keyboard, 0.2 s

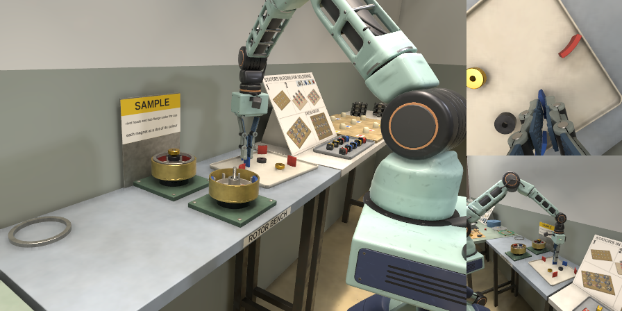R 56 309 1049, 0 100 0, -90 0 -44, 7. Base. Camera 358, 1 29 96, 100 -4 0

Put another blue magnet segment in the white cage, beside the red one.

> r11 s5 q1 x7
